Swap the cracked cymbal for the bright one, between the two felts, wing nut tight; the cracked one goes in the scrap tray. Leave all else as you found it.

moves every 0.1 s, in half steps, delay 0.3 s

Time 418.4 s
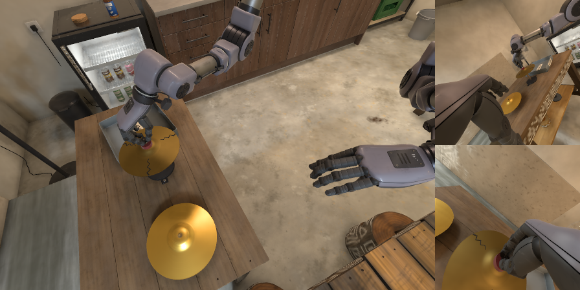C554 R431615348500600500417500445007t515534624i521554626m505558626r489552622l471551609e505583421 L554598305461592503592539492096t515512623i526395624m505394625r484394622l460398603e628590367

R500494500500480500500
R500498500500492500500
hold
hold
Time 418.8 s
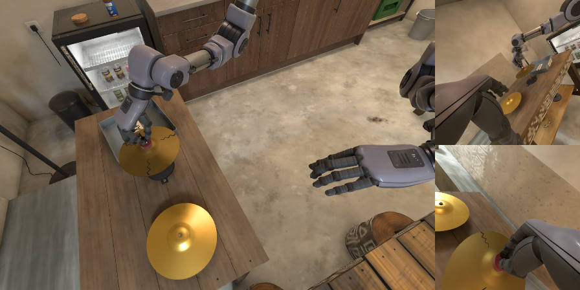C554 R431614348500600500430500428007t515534624i521553626m505558625r489551622l471551609e501582425 L554598305461592503592539492096t515512623i526395624m505394625r484394622l460398603e628590367

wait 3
R498500502
hold
hold
R498494502
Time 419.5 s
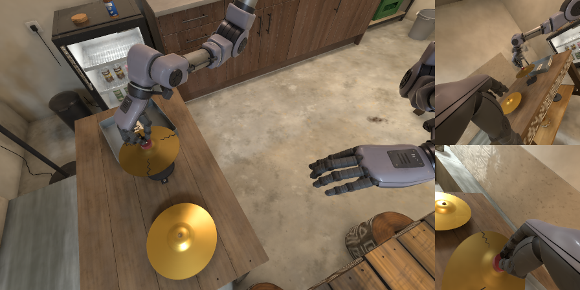C554 R431614348500600500431500428007t515534624i521553626m505558625r489551622l471551609e501582425 L554598305461592503592539492096t515512623i526395624m505394625r484394622l460398603e628590367

R498488502
R498480502
R500478502
R514480509496504504500
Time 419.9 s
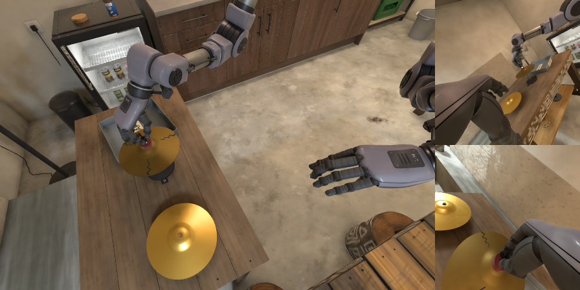C554 R431613348500600500431500428007t515534624i521554626m505558625r489551622l471551609e501582425 L554598305461592503592539492096t515512623i526395624m505394625r484394622l460398603e628590367

R531484517490510510500
R547496528485516515500
R555504532481522517500
R557510535479526515500
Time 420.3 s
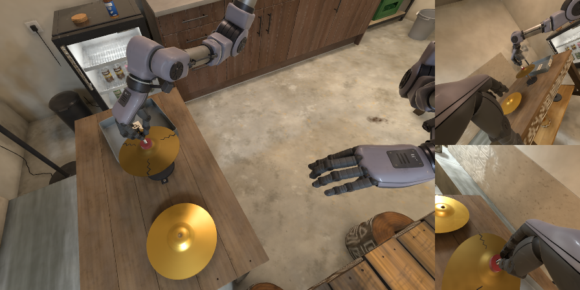C554 R434609350496600496429495430007t515534624i521553626m505558625r489551622l471551609e503584429 L554598305461592503592539492096t515512623i526395624m505394625r484394622l460398603e628590367

R556514537479528515500
R552518536481530511500
R549524534484532507500
R545528532484532503500
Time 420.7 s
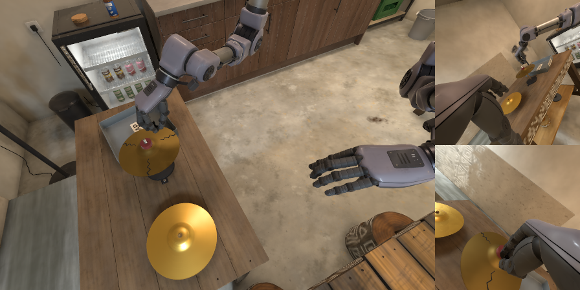C554 R445610357483597484419477446007t515534624i521553626m505558625r489551622l471551609e521590440 L554598305461592503592539492096t515512623i526395624m505394625r484394622l460398603e628590367

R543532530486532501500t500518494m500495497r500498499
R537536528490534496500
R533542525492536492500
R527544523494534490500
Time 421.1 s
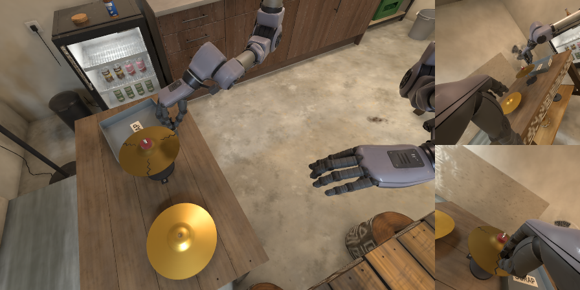C554 R454616364475594478410469469007t515534624i521553626m505558625r489551622l471551609e538592445 L554598305461592503592539492096t515512623i526395624m505394625r484394622l460398603e628590367

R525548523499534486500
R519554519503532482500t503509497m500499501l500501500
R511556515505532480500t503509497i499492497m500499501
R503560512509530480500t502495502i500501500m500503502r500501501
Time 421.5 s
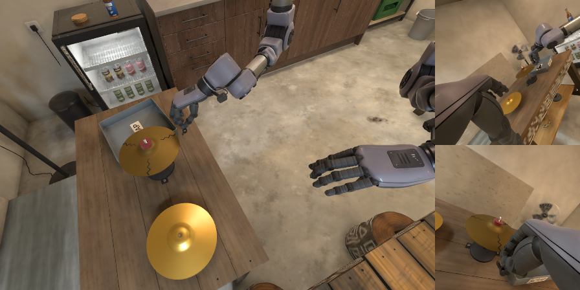C554 R460625369477595481403476494000t513543622i521550625m505554623r489550621l471551609e546591444 L554598305461592503592539492096t515512623i526395624m505394625r484394622l460398603e628590367

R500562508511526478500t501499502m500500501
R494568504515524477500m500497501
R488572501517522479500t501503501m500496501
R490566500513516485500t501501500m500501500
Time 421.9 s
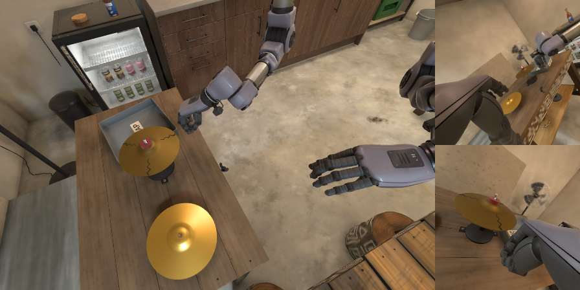C554 R462638372488599490402490514000t514540624i521551625m505555625r489550622l471552609e543591438 L554598305461592503592539492096t515512623i526395624m505394625r484394622l460398603e628590367

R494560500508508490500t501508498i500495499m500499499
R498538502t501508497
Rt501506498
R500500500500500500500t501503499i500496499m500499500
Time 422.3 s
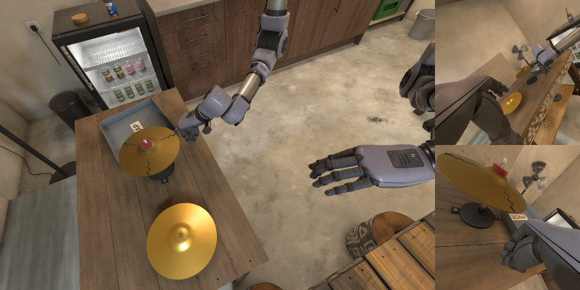C554 R461652373499600500403499525000t514542624i521552625m505553625r489551622l471552609e536591430 L554598305461592503592539492096t515512623i526395624m505394625r484394622l460398603e628590367

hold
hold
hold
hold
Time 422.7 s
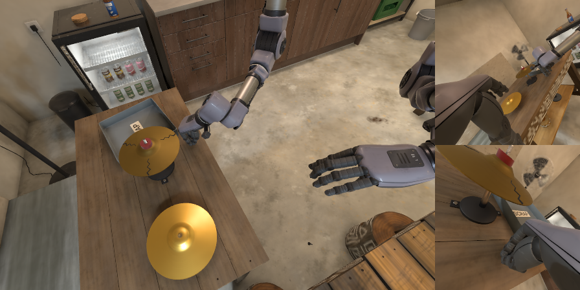C554 R461654373500600500403500525000t514542624i521552626m505552625r489551622l471552609e535591430 L554598305461592503592539492096t515512623i526395624m505394625r484394622l460398603e628590367

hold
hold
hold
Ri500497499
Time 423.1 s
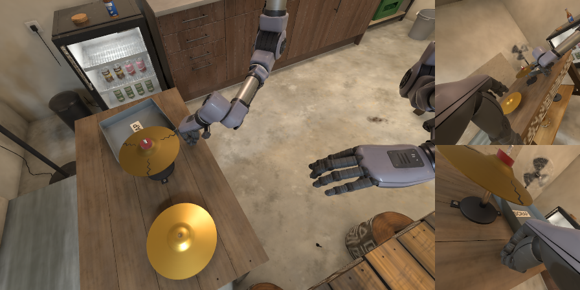C554 R461653373500600500403500525000t514542624i521551626m505552625r489551622l471552609e535591430 L554598305461592503592539492096t515512623i526395624m505394625r484394622l460398603e628590367

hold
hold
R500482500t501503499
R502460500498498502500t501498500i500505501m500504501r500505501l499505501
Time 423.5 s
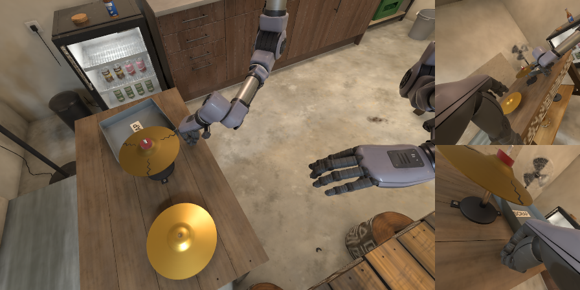C554 R461653373500600500403500525000t514542624i521551626m505552625r489551622l471552609e535591430 L554598305461592503592539492096t515512623i526395624m505394625r484394622l460398603e628590367

R506440500492492510500t501485501i501514501m500511501r499517501l497515501
R512430503487484517500t501479501i502523500m500522501r498522501l495524500
R512430501485478521500t500476500i502523499m500518500r498523500
R508432496485476523500m500512499r499513499
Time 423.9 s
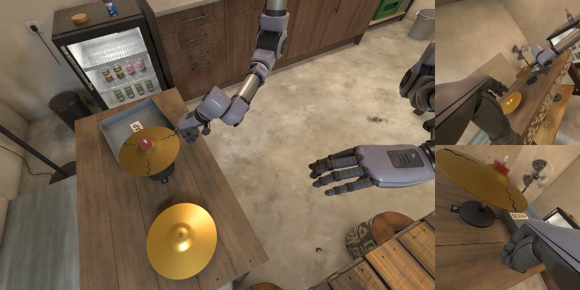C554 R461646373497600497403498523002t515539624i521556627m505556626r488556623l470557610e538591432 L554598305461592503592539492096t515512623i526395624m505394625r484394622l460398603e628590367

R500438490487474523500m500508499r499507499l499506499
R495442488491470522500
R487446485495468518500
R481448481497468516500
